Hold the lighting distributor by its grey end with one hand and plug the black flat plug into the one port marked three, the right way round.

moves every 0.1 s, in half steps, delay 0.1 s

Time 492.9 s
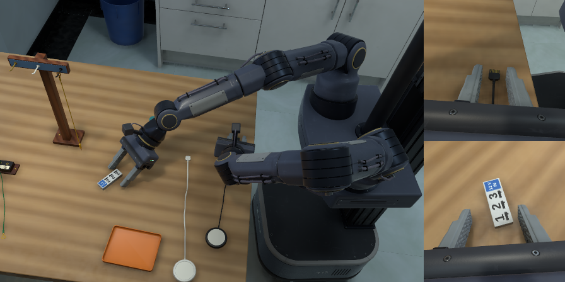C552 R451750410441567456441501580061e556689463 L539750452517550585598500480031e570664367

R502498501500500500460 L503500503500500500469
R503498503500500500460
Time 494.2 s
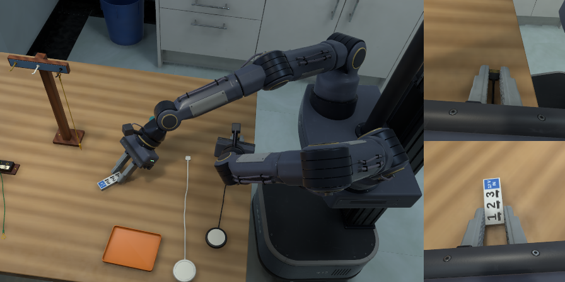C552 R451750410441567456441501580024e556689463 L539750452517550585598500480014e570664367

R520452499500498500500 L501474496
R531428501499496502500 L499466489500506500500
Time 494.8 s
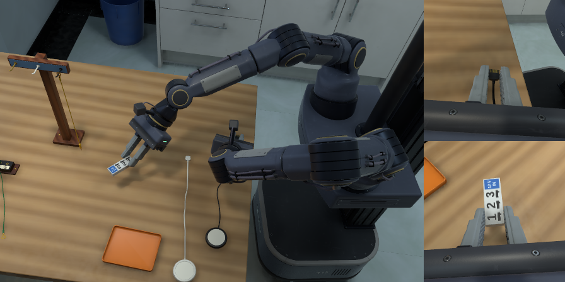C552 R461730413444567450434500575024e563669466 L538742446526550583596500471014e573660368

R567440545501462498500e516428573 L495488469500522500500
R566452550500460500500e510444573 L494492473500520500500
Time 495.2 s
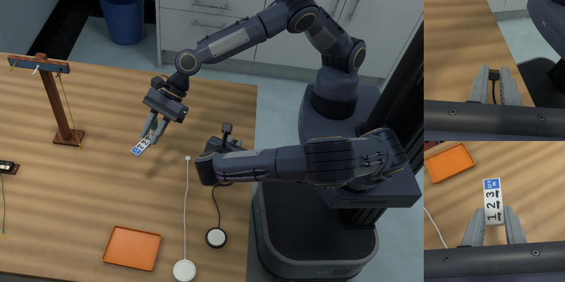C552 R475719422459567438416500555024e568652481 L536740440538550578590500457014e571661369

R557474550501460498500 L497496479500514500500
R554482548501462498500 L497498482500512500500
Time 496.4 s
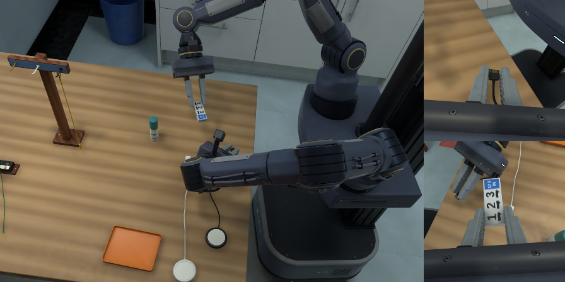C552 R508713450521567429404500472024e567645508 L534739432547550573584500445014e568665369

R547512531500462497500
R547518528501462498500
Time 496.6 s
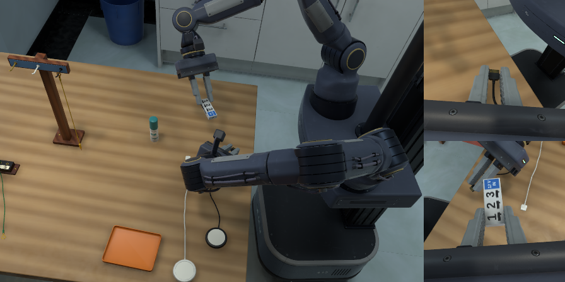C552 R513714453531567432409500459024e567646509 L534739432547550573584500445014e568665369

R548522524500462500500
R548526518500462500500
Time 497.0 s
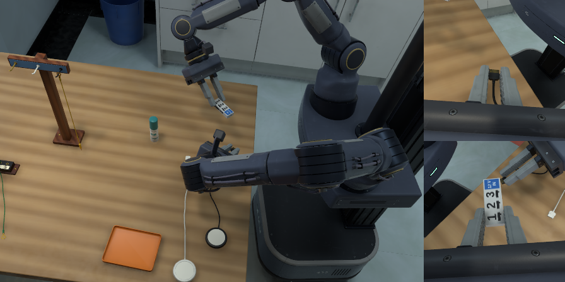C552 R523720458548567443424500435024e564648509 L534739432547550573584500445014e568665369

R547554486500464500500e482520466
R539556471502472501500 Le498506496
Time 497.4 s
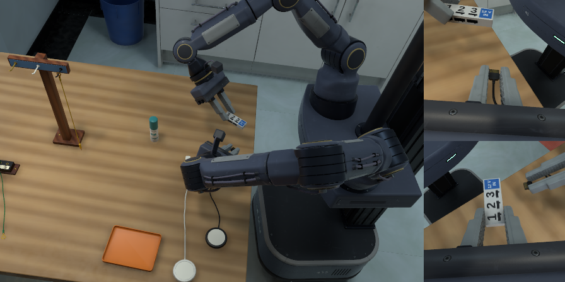C552 R531731453560567457442500419024e561652503 L534739432547550573584500445014e568665369

R511540457500496500500
R505530461
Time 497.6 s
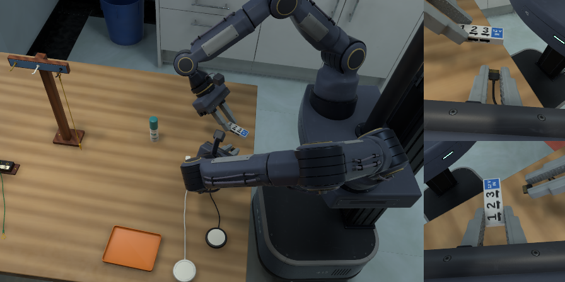C552 R533736449562567459444501417024e559655499 L534739432547550573584500445014e568666369

R502522470
R500512484
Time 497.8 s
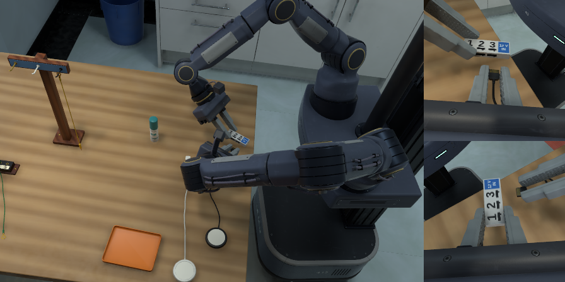C552 R533740444562567459444500417024e557658496 L534739432547550573584500445014e568666369

hold
hold
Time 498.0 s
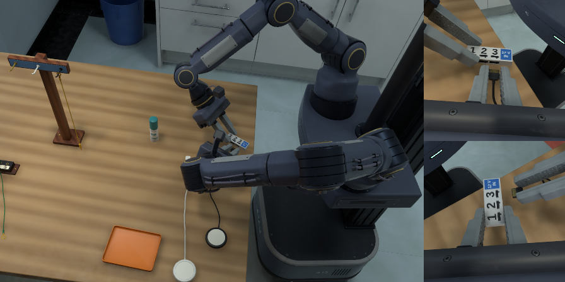C552 R533741443562567459444500417024e557658495 L534739432547550573584500445014e568666369

hold
L503502505
L505502507
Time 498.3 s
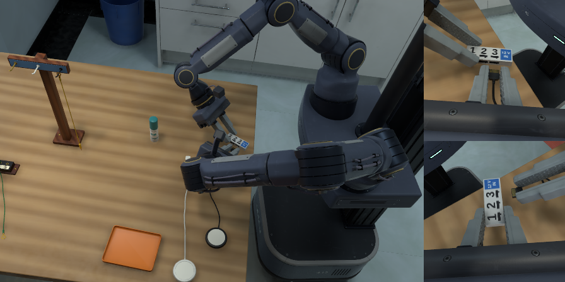C552 R533741443562567459444500417024e557658495 L534739432547550573584500445014e568666369

L508502509
L508500512
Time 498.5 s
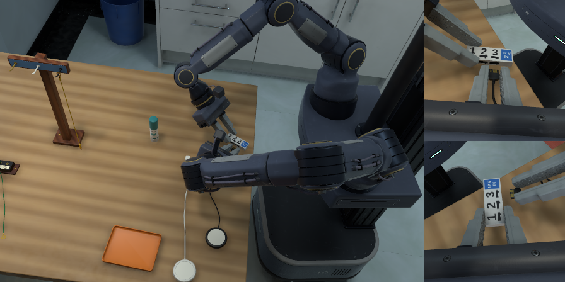C552 R533741443562567459444500417024e557658495 L535740433547549573584500445014e568666369

L508498512
L506498508
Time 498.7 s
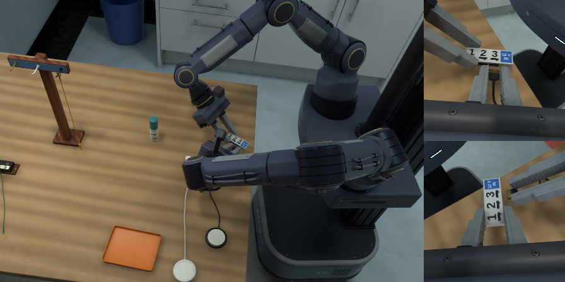C552 R533741443562567459444500417024e557658495 L535740434547549573584500445014e568665369

L506498505
L506498505
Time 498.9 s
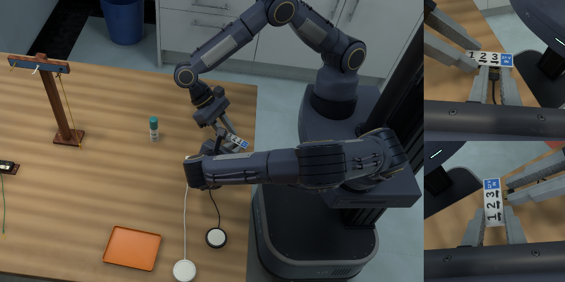C552 R533741443562567459444500417024e557658495 L536740435547550573584500445014e568665369

L505498507
L505498507501500498500
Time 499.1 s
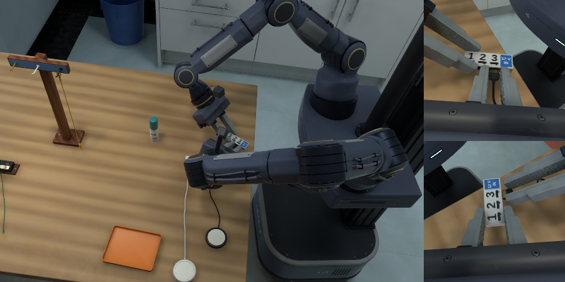C552 R533741443562567459444500417024e557658495 L536740435547550573584500446014e568665369

L505500507
L506500505
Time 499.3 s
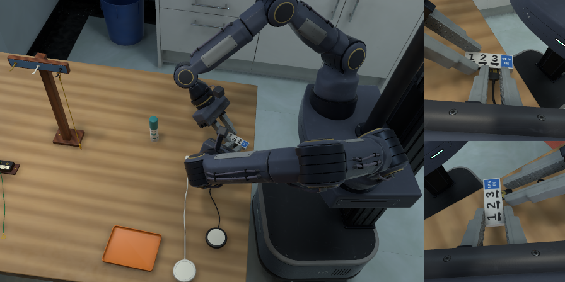C552 R533741443562567459445501417024e557659495 L537740436547549573584500446014e568665369

L506498505
hold
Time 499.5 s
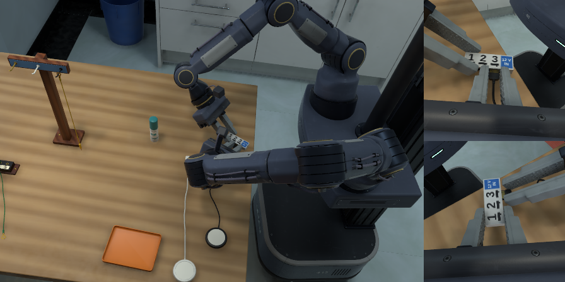C552 R533741443562567460445501417024e557659495 L537740436547549573584500446014e568665369

hold
L506498508
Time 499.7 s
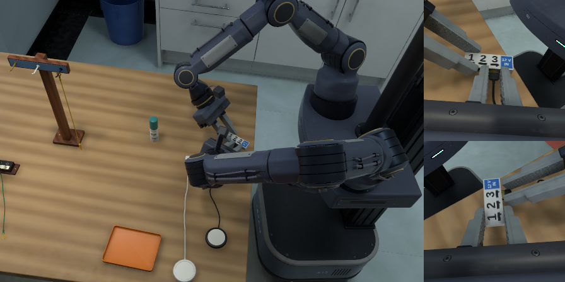C552 R533741443562567460445501417024e557659495 L537740436547549573584500446014e568665369

L508498509501498498500
L509498514
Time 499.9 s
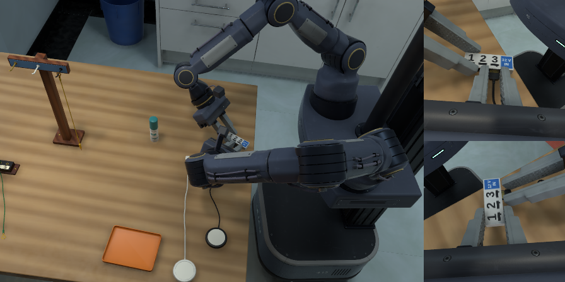C552 R533741444562567460445501416024e557659495 L537740436547549573584500446014e568665370

L511498515503498497500
L512498516
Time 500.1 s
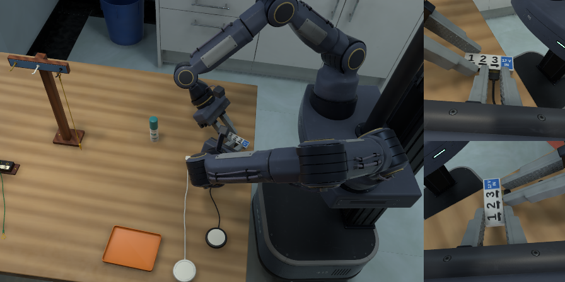C552 R534741444563567461446502416024e557659495 L537740437546549574585499447014e569664369

L514498518504498498500
L514498520
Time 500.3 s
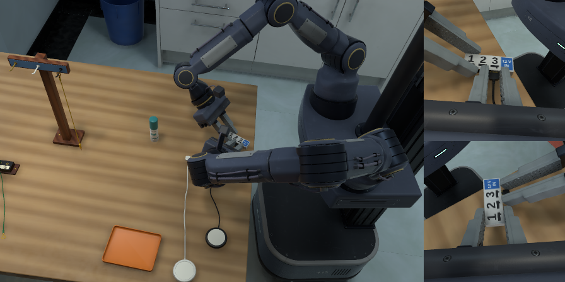C552 R534741444563567461446502416024e557659495 L538740437546549574585499448014e569664369

L514498518504498498500
hold
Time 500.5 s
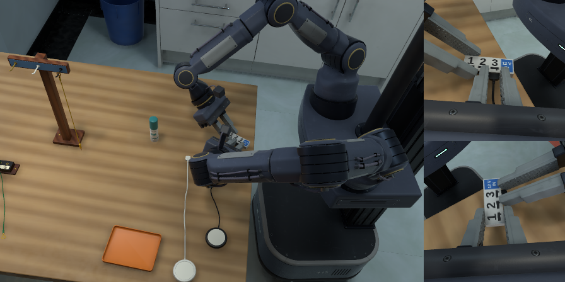C552 R534741444563567461446502416024e557659495 L538740438545548575586500448014e569664369

L511498512
L505498504501504498500
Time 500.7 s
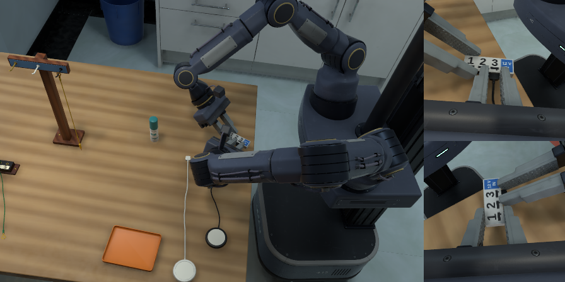C552 R534741444564567462447502415024e557659495 L538740438545548575586500449014e569664369

L498498496500508500500
L497498495499508502500
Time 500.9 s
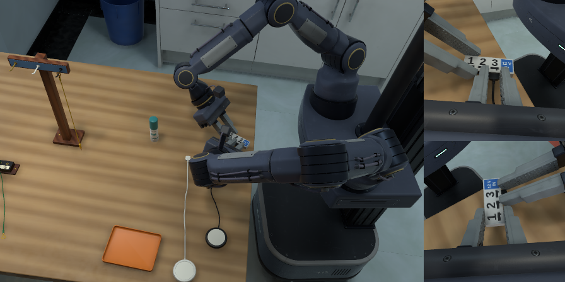C552 R534741444563567461446502416024e557659495 L538740438546548575585500448014e569664369

L498498493
L498498496
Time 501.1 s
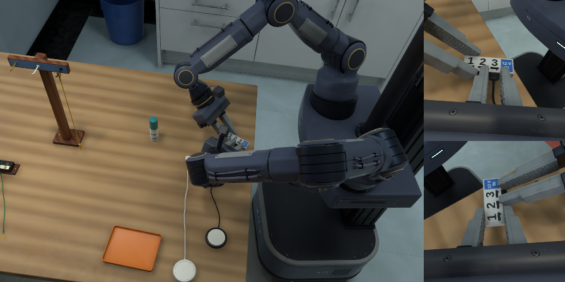C552 R533741443562567459444501417024e557659495 L537740437547549573584500446014e568665370

hold
hold
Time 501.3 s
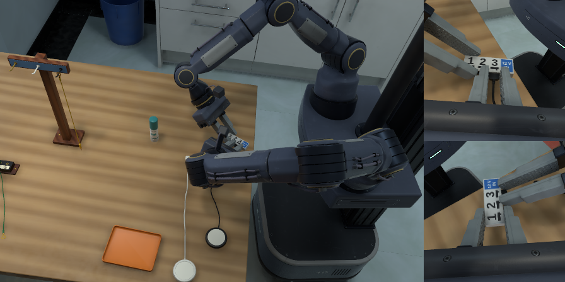C552 R533741443561567459444500417024e557658495 L537740437548549573584500445014e568665370

R503498503
L501500498497500500510
L504500501497500500506
L506500502
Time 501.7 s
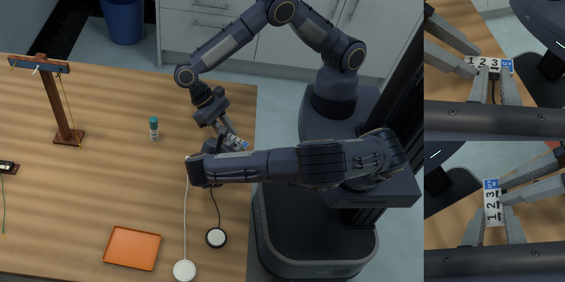C552 R533741443561567459444500417024e557658495 L537740437548549573584500445014e568665370

L506498502500500500500
L502496501
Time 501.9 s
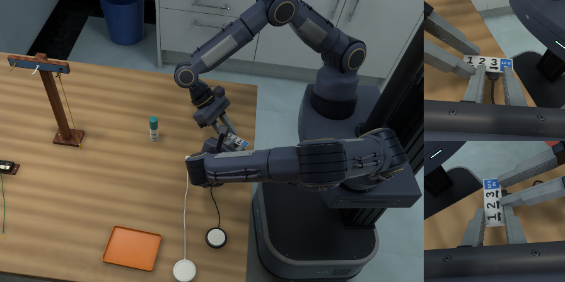C552 R533741443562567459444501417024e557658495 L538740437548549573584499445020e568664370

L497482492
L490466481500500500530
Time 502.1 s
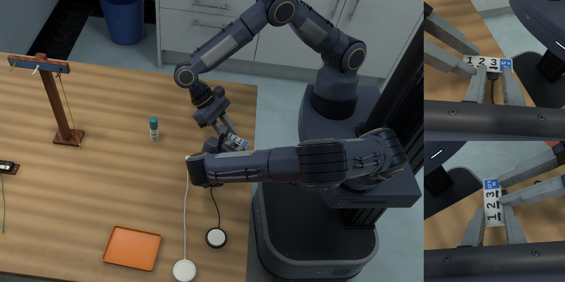C552 R533740443562567459444500417024e557658495 L537740437548549573584499445020e569664370

L482448469
L478438465
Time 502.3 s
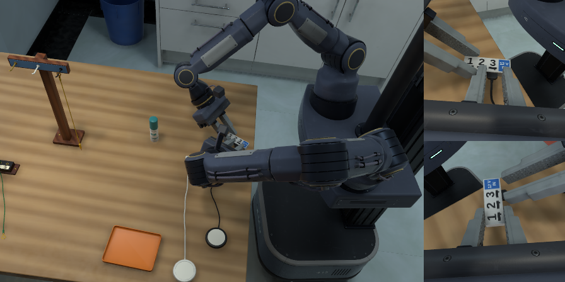C552 R533740443562567459444500417024e557658495 L536737435548549573584499446020e569663370

L479438466
L481444473
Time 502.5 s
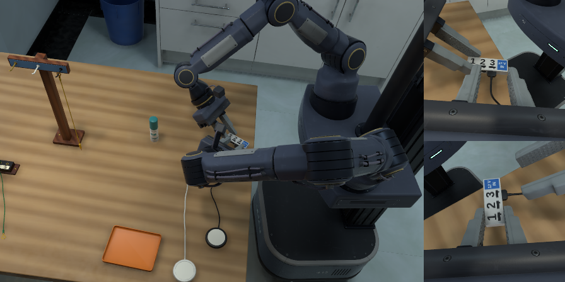C552 R533740443562567459444500417024e557658495 L533728430548549573584499446049e572660369

L491466486
L498488496
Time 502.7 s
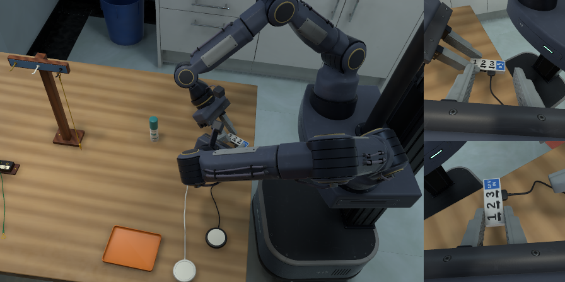C552 R533740443562567459444500417024e557658495 L532724427548549573584499446050e572660369

hold
hold
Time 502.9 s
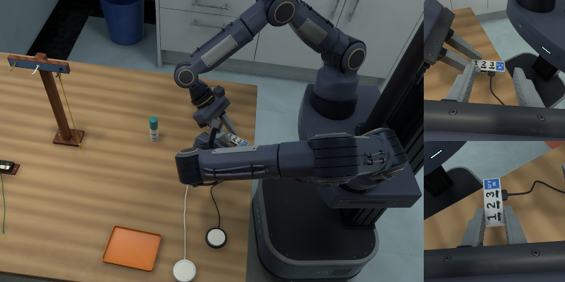C552 R533740443562567459444500417024e557658495 L531723427548549573584499446050e573659369

R499502502500492500500
R494508500500486500500
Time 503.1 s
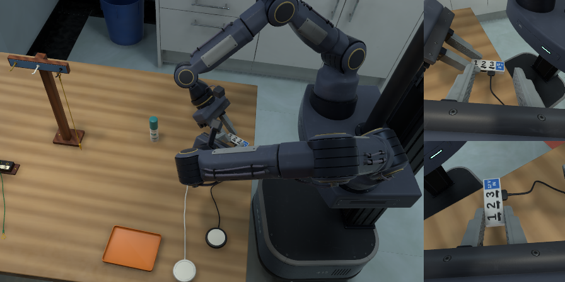C552 R533741443562567460446500416024e557659495 L531723427548549573584499446050e573659369

R491518498498486499500
R494528498497488500500
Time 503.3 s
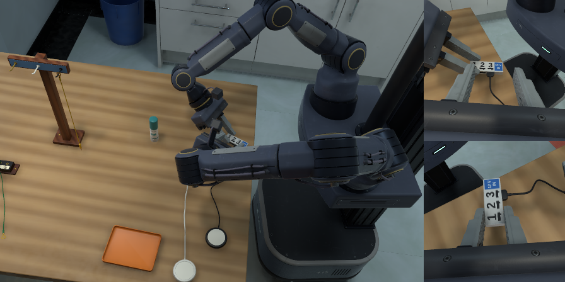C552 R532743443565567464451500413024e555662493 L531723427548549573584499446050e573659369

R497532497499492502500
R498530499
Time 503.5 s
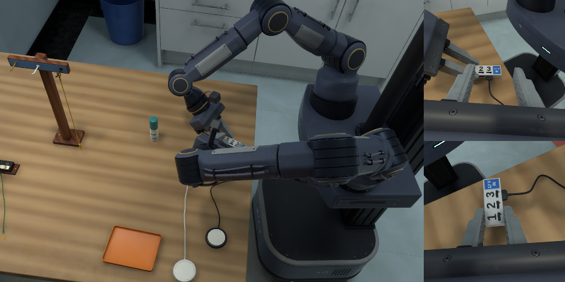C552 R531745443566567465453500412024e554664492 L531723427548549573584499446050e573659369

R500524500500500500500
R502516501
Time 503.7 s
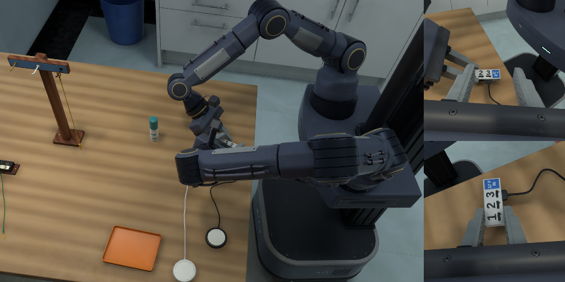C552 R531749442566567466454500411024e552667491 L531723427548549573584499446050e573659369

R502508501
R502502501
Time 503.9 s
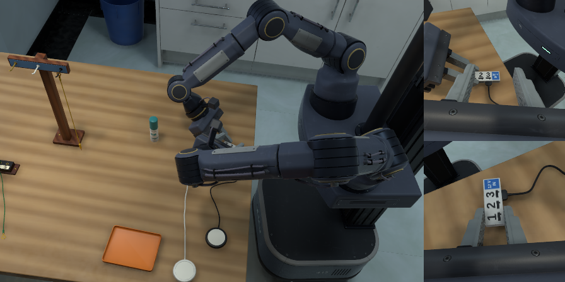C552 R531750442566567466454500411024e552668491 L531723427548549573584499446050e573659369

hold
hold
R502500501500500500516
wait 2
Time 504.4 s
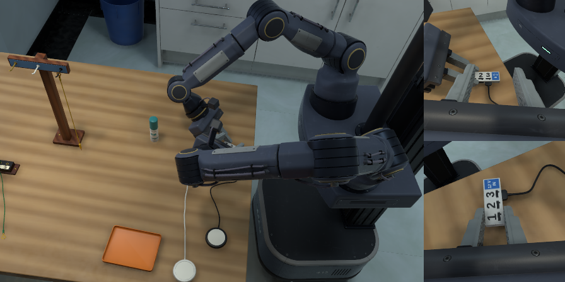C552 R531750442566567466454500411024e552668491 L531723427548549573584499446050e573659369

hold
hold
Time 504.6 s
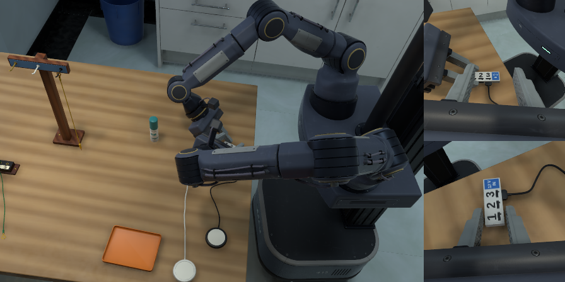C552 R531750442566567466454500411037e552668491 L531723427548549573584499446050e573659369

hold
R500490503500500500511
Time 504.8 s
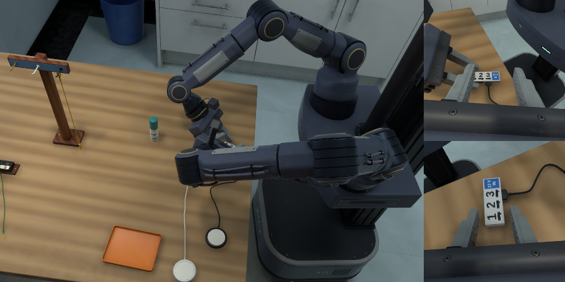C552 R531750442566567466454500411040e552668491 L531723427548549573584499446050e573659369

R498476506
R497460513499500502510
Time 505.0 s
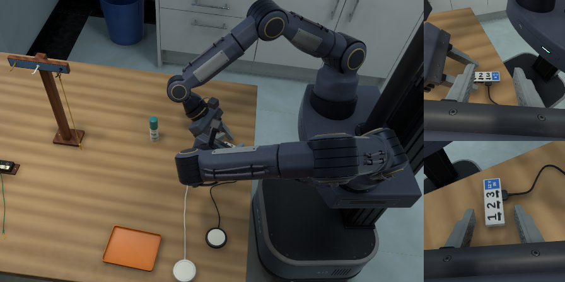C552 R531749443566567466454500411051e552668491 L531723427548549573584499446050e573659369

R499446523
R505440531500500500509
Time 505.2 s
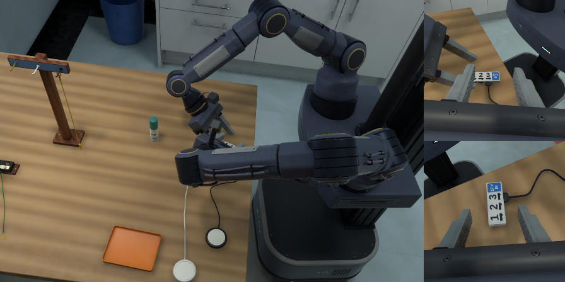C552 R530743445566567465454499411062e553664494 L531723427548549573584499446050e573659369

R510440538
R514446539
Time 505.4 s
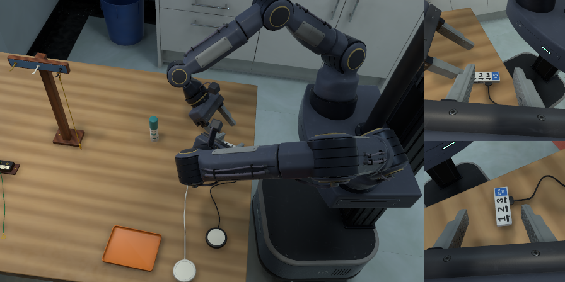C552 R531737448566567465454500411071e556660497 L531723427548549573584499446050e573659369

R516454536
R513466527
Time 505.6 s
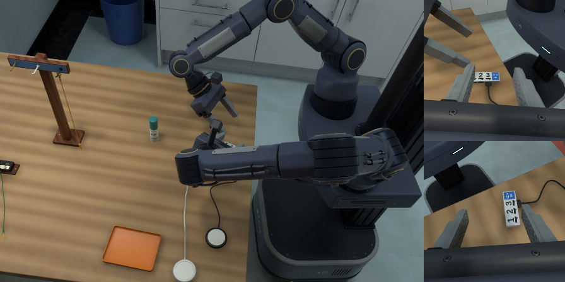C552 R533731452566567465454500411071e558656500 L531723427548549573584499446050e573659369

R507484514
hold
